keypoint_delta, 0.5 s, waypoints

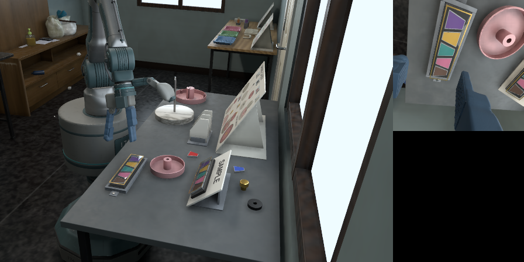R -184 516 957, 16 93 -34, 96 -22 -15, 68. Base. Camera 648, 2 45 89, 100 -5 0

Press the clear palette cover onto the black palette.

done
